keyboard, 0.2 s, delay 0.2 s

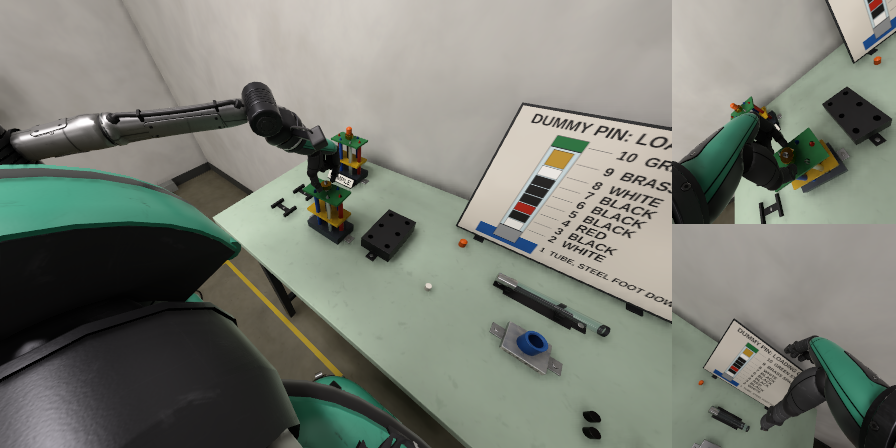R 398 23 275, 0 100 0, 62 0 78, 96, tips 15 -12 123, 21 106 124, 4 106 125, -13 107 122, -28 104 102. L -41 323 437, 1 100 0, -66 1 -75, 18, tips 15 -24 124, 15 -70 125, 7 -45 67, -10 -41 60, -21 -41 54. Base. Head 39 43. Camera 1337, -4 73 68, 100 5 0

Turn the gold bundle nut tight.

L> x18 thumb -1 -7 -1 index 2 7 -1
